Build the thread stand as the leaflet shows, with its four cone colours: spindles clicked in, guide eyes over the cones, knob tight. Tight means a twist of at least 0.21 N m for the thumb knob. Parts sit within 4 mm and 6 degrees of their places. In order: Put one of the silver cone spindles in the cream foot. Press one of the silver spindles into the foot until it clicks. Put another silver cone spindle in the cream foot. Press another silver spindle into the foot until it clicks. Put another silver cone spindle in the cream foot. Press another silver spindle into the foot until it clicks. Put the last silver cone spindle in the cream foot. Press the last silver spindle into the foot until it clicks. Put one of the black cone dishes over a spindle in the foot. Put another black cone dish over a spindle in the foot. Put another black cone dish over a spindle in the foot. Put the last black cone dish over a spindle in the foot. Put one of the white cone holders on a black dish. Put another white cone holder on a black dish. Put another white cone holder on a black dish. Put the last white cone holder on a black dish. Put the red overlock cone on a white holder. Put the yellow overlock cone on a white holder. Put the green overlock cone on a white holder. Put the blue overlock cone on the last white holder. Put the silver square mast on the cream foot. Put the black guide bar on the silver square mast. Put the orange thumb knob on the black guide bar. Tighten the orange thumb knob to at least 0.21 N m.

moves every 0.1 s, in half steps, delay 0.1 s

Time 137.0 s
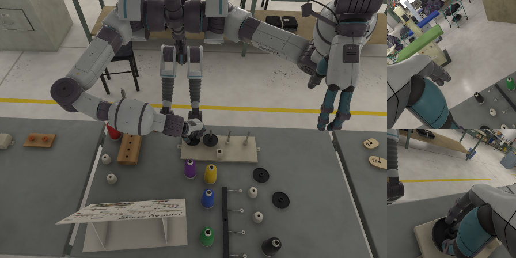C555 R499758418500600500579500561033t521531653i534585655m509585655e374688423 L583622354500600501504499600119t521514652i530370654m506370654e620655441

Le477524474
Le478522476
hold
hold
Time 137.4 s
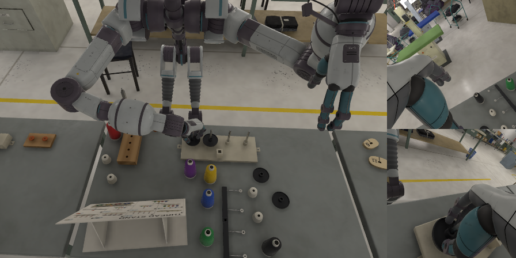C555 R499758418500600500579500561033t521531653i534585655m509584655e374688423 L583622354499600501504499600119t521514652i530370654m506370654e616659437

R500500500
hold
hold
hold
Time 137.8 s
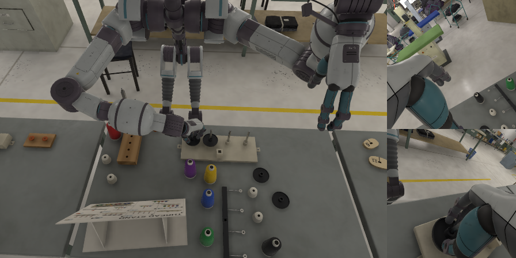C555 R499758417500600500579500561033t521531653i534585655m509584655e374688423 L583622355500600501504499600119t521514652i530370654m506370654e616659437

hold
Li501500500m501500500
Li503500500m502500500
Li503500500m503500500
hold
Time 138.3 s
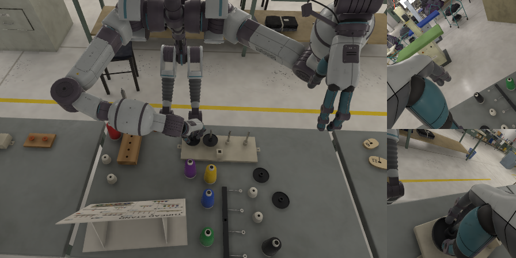C555 R499758417500600500579500561033t521531653i534585655m509584655e374688423 L583622354500600501504499600119t521514652i532371654m507370654e616659437

hold
Li501500500
hold
R500498500 L500502500t500499500i500504501m500501500
R500488500 L502518499t500496501i500507501m500505500e514506515
R500474500 L507542496500504500500t500493501i500510501m500508500e532510533
